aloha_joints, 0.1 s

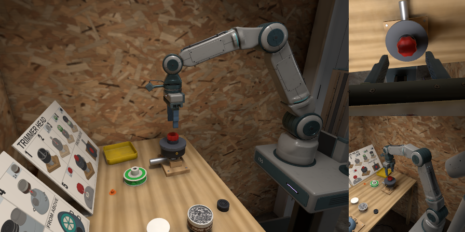R joints 9 25 -1 86 0 70 166, 587 -87 1043, -1 0 -100, 7 -100 0, 66. Torso joints 477. Base. Camera 742 654 1341, -20 -92 -34, -98 21 0
[0.153, 0.437, -0.012, 1.499, 0.001, 1.213, 2.905, 0.60, 0.477, 0.000, 0.000, 0.000]

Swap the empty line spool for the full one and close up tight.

[0.149, 0.462, -0.017, 1.545, 0.004, 1.141, 2.903, 0.60, 0.477, 0.000, 0.000, 0.000]
